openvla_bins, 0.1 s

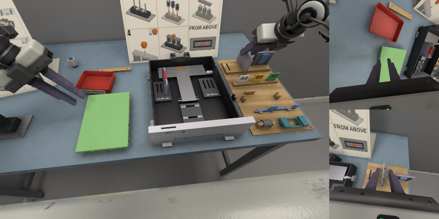R 340 -235 592, -6 -1 100, 100 -8 6, 34. L -277 -37 459, 42 46 78, 81 -58 -9, 24. Base. Head -6 56. Camera 444, 0 -56 -83

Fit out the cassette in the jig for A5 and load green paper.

128 130 131 128 128 128 68 128 128 128 128 128 128 48 128 128 128 128 128
